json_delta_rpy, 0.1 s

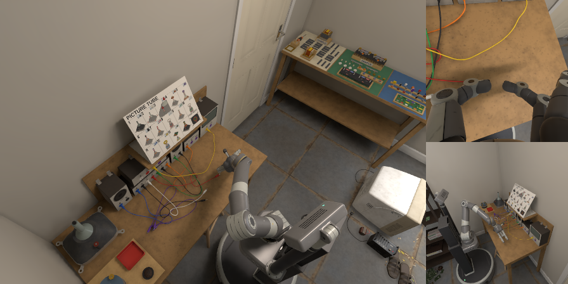R 501 -153 98, 46 -23 -86, -27 -96 11, 21, tips 0 -23 158, 30 125 156, 0 21 161, -30 122 159. Camera 117 593 1460, 33 -49 -81, -77 -63 7

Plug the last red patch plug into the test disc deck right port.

{"arm": {"position": {"x": 3.1, "y": 5.5, "z": -0.1}, "rotation": {"roll": -0.3, "pitch": 0.0, "yaw": -5.8}, "grip": 0.14}}
